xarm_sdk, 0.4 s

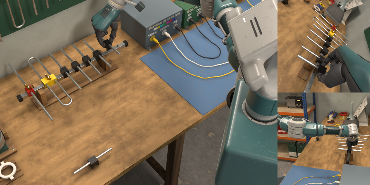R 578 -440 118, 1 1 -100, 57 82 1, 8, tips 16 30 124, 16 62 125, 6 45 63, -10 42 56, -22 41 51. Base. Camera 145 559 1086, 19 -63 -76, -96 -30 0
arm.set_servo_cartesian([577.7, -440.3, 117.6, 179.5, 0.2, 145.4])
arm.set_gripper_position(73)
arm.move_thumb(15.5, 29.9, 123.8)
arm.move_index(15.9, 61.6, 124.8)
arm.move_middle(6.4, 44.7, 62.7)
arm.move_ring(-10.4, 42.3, 56.0)
arm.move_little(-21.8, 41.3, 51.1)
base.move(0.0, 0.0, 0.0)

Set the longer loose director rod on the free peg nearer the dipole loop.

arm.set_servo_cartesian([578.4, -439.5, 110.0, 180.1, 0.6, 144.8])
arm.set_gripper_position(0)
arm.move_thumb(17.0, 42.8, 119.9)
arm.move_index(17.4, 49.3, 120.8)
arm.move_middle(6.3, 44.2, 63.0)
arm.move_ring(-10.2, 42.2, 56.0)
arm.move_little(-21.3, 41.3, 51.0)
